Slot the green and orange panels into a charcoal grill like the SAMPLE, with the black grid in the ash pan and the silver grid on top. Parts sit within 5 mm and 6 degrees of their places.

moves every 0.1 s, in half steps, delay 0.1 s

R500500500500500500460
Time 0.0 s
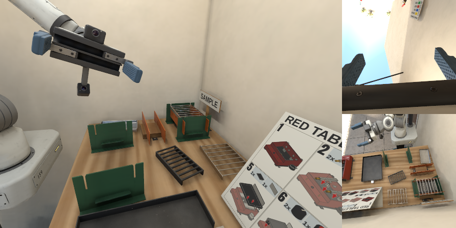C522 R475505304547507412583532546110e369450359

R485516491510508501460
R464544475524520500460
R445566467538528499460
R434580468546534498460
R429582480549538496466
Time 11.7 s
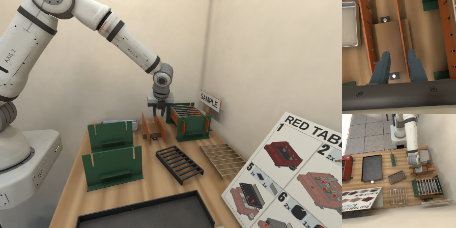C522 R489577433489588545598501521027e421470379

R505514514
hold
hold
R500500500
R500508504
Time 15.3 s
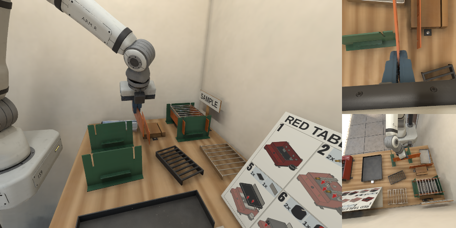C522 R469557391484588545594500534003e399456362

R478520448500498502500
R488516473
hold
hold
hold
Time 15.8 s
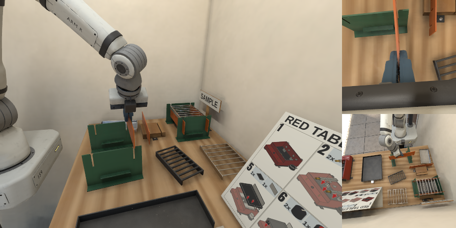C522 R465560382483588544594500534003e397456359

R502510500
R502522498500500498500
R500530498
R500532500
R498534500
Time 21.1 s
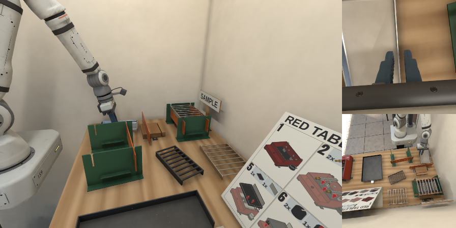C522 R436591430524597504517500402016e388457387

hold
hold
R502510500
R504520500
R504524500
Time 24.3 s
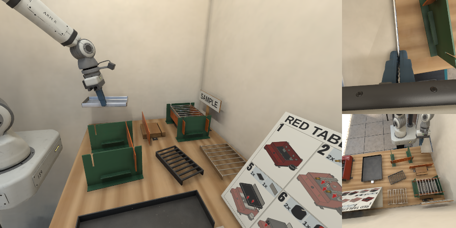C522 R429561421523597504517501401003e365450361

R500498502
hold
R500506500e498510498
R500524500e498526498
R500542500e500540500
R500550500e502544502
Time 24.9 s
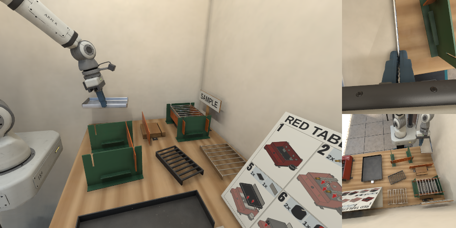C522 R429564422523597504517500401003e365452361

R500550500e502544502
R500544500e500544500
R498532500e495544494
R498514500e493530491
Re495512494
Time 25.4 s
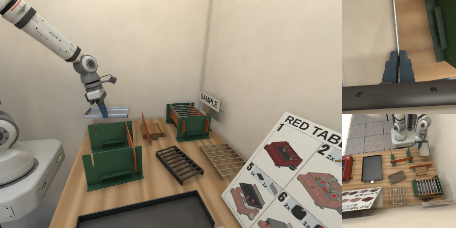C522 R429576422523597504517500401003e366464362

hold
hold
R500500500
R500496498
R503478488502510500500
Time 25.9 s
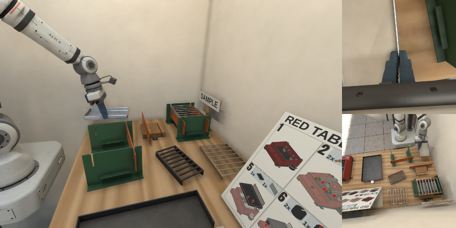C522 R429576422523597504517500401003e365465361

R506454472502522500500
R508444455502536502500
R511448441502548502500
R514464433500554502500
R514478431500556504500
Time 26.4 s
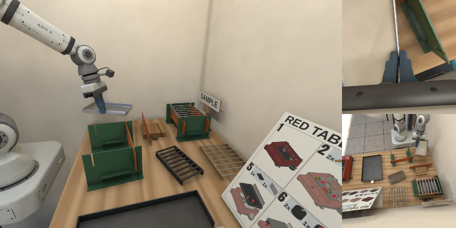C522 R431566411522597499488502401003e359466354

R512490431502556504500
R514496433502556502500
R512500433502556502500
R512500433502556502500
R512500433502556502500
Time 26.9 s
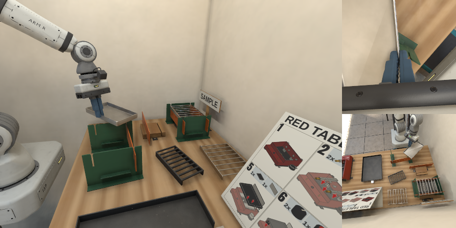C522 R434564393516598490441501419003e355466353

R512498435502556500500
R514500435502556500500
R514500433504554500500
R511504439502542500500
R508508449500528500500
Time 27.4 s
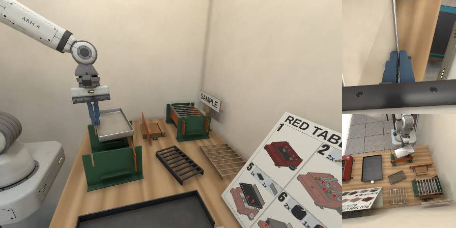C522 R438564376508599487410501457003e353466355

R505508470
R503504488500504498500
hold
hold
R502502502
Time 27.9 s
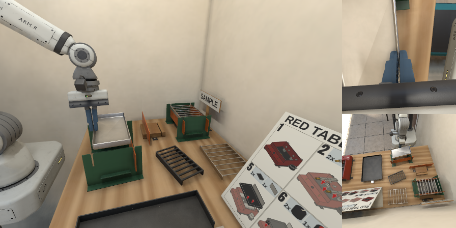C522 R438566371507599486406501465003e354466357

R502508502
R500514500
R500516498
R500516496
R502516496498500498500
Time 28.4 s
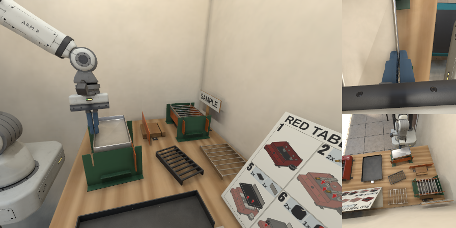C522 R439569371507599486406501465003e356466357

R500516498496500498500
R500518502492500495500
R500526502490500495500
R500534502490500495500
R500540502
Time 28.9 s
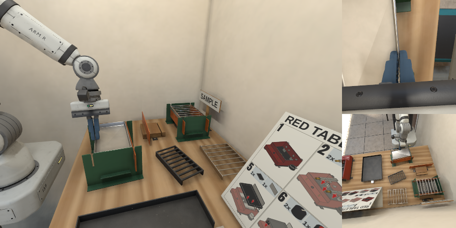C522 R439575370509597480406501465003e359465358

R500544502
R500544500
R500540500500500498500
R498532500
R500524500
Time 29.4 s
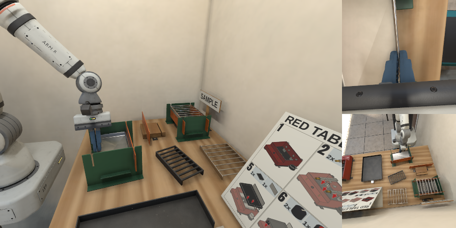C522 R439587371510597478406502465003e368465361

R500516500
R500512500
hold
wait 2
R502502500500500500511
hold
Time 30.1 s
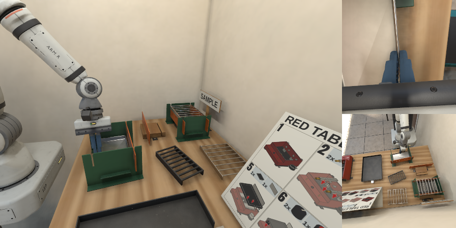C522 R439590371510597478406502465003e372466362

hold
hold
hold
hold
R500496500
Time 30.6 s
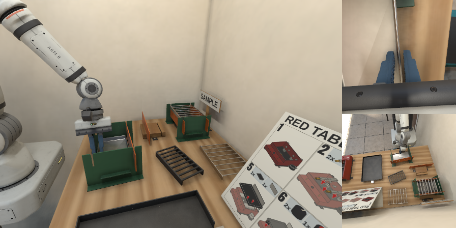C522 R439591371510597478406502465014e372466362

R498478500
R498458502
R498436504
R499422508
R508416521
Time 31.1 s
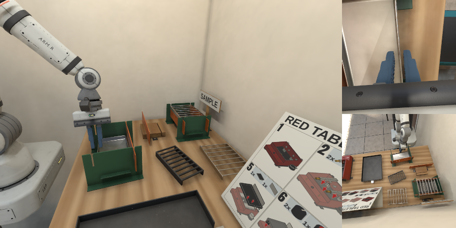C522 R439581371510597478406502465014e365465360

R517422540498502500512
R533444563496502500500
R543466582496504500500
R550480593496504500500
R552486595496504500500
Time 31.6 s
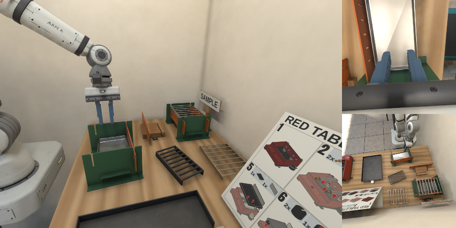C522 R446565386510596476406502467026e365465360

R550492593496504500500
R550496593496504500500
R550502595496502500500
R550508595496502500500
R549520590496504498500
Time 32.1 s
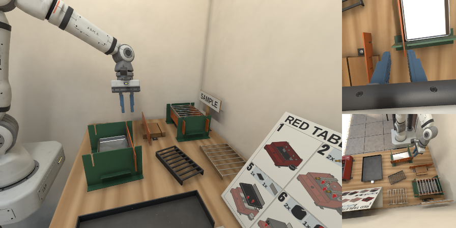C522 R459564410509595471405500470026e384468374

R547532586
R542550578498502500500
R536560567498502500500
R528556551
R519542534498500498500
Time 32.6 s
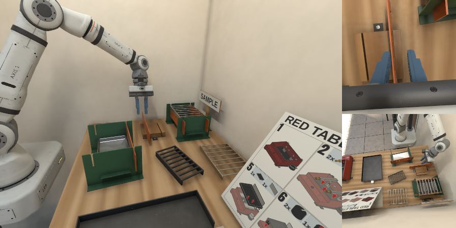C522 R470575431509594468404499473026e401478392

R511522517
hold
hold
hold
R500514496502500500500
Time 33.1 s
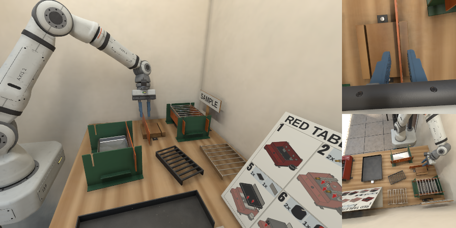C522 R472580434509594467404500473026e405482397

R499528492502502500500
R501534492
R501532492
R502532494
R501528492
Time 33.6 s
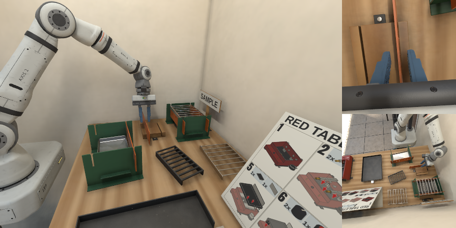C522 R472587432509594468404500473026e406483398

R500518496
hold
hold
R500500500500500500474
hold
hold
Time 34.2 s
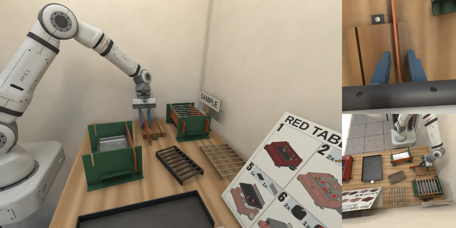C522 R472590432509594468404500473025e408484398

hold
hold
hold
hold
hold
R498472500
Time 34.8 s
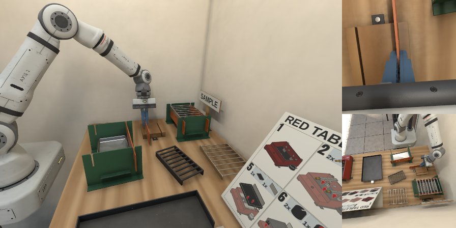C522 R472590432509594468404500473003e408484398

R496446496
R488424479500498500500
R477418460500498500500
R470412447
R465412439500498500500
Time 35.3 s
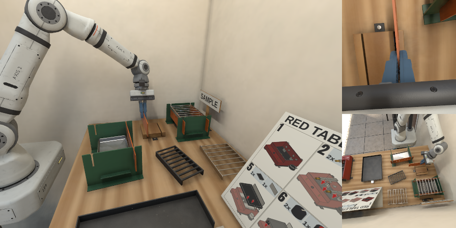C522 R470577428510594468404501472003e401478392

R462418431
R459430420500498500500
R453446412498496500500
R450462407
R446478403498496502500
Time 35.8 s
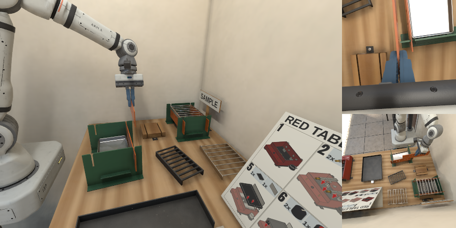C522 R460557409511594469405501470003e383468374

R446492401500496502500
R444498399500496500500
R446500401
R448508405498496500500
R453518414
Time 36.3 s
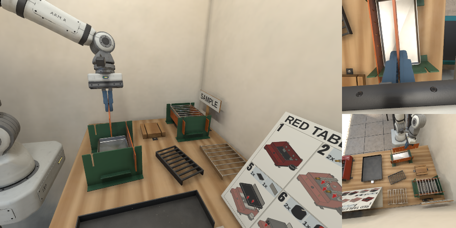C522 R446554383512594469406501467003e362465359

R463528435
R477534458
R492524481
hold
hold
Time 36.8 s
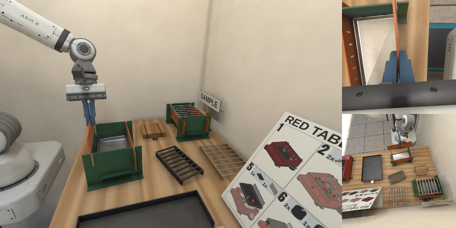C522 R438561369512594469406501465003e352466354

hold
R500510500
R500522500
R500528502
R502530502
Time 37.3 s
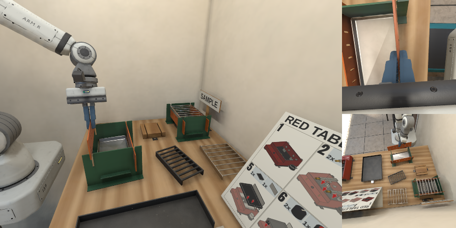C522 R438564369512594469406501465003e353466355

R500532500
R500532500
R500532500
R500532500
R500532500
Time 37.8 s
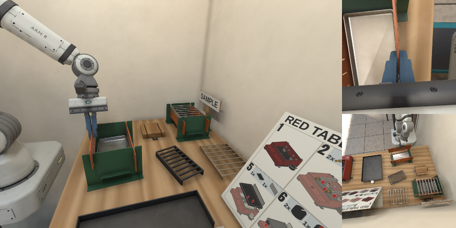C522 R438573369512594469406501465003e358465357

R498532500
R500530500
R500526502
R500520500
R500514500
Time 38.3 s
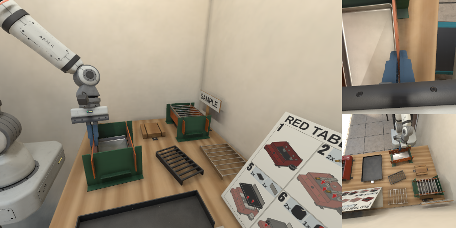C522 R438581369512594469406501465003e364465359

R500506500
hold
R500502500
hold
R500500500
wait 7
R500500500500500500513
hold
hold
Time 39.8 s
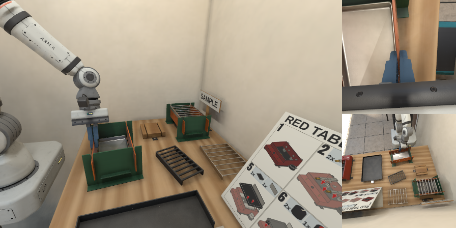C522 R438582369512594469406501465003e365465360

hold
hold
R500486502
R498468506
R509450511502490502500
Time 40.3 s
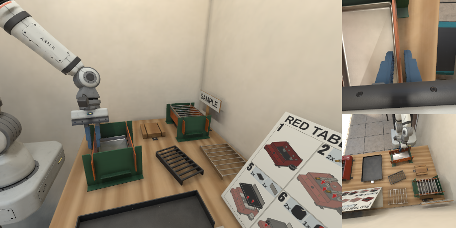C522 R438581369512594469406501465016e364465360

R529444512504478502539
R557454511504462502500
R580472507504446504500
R594488504506436504500
R600494502506434504500
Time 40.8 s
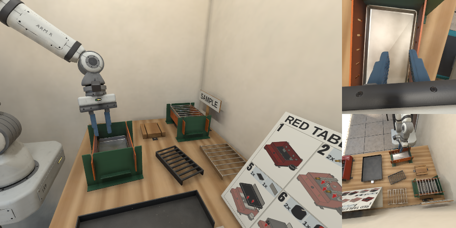C522 R448569372517595475418500442035e362465359

R596496502506434504500
R596498504503434506500
R596500504503434506500
R594500504503434506500
R592506504501434506500
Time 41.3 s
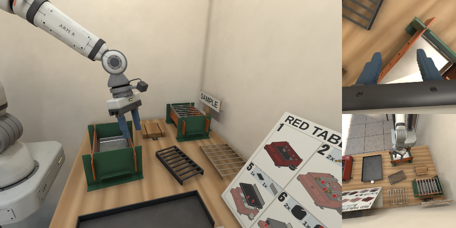C522 R473569372522597492464500407055e380466362

R592514504501434506500
R592530502499436506500
R588546501499436506500
R580566503500442504500
R570580502500450504500
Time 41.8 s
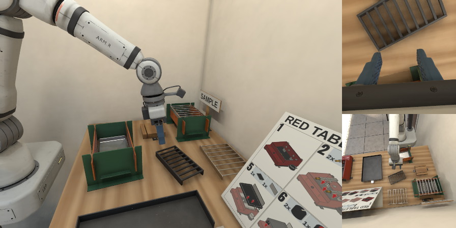C522 R497575373516599504522501402055e405474363

R554576501498460502500
R542562500498468502500
R524538500500480500500
R510516501
hold
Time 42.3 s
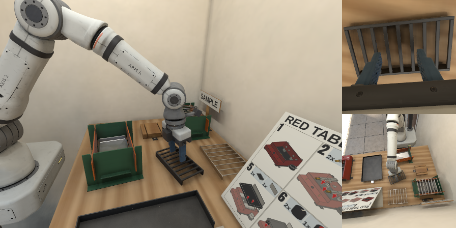C522 R511592373511599508553502415055e424485363

R498498500
hold
R500508500498500500500
R500516500
R500522500498500500500
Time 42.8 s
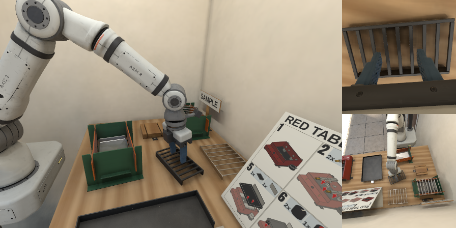C522 R511592373511599508553501415055e424485363

R500522500
R500520502
R502520502
R502514500
hold
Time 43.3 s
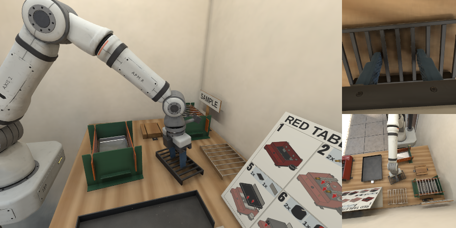C522 R511598373511599507553500415055e427487364

hold
R500500500500502500460
R500500500500502500460
R500500500500500500460
R500500500500500498460
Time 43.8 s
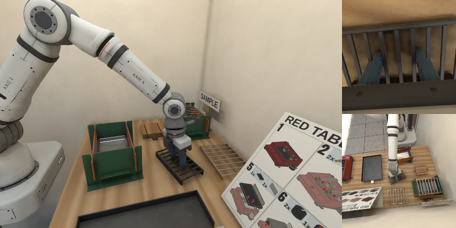C522 R511599373511599507552500415049e427488364

R500500500500500498490
R500500500500500500490
R500500500500500500490
hold
hold
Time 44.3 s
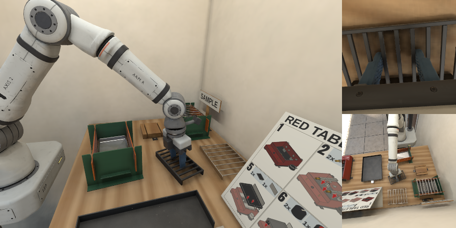C522 R511599373512599507553500415049e427488364

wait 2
R498474500
R492448499
R476420500500502498500
R458408502500504500500
R446404503500506500500
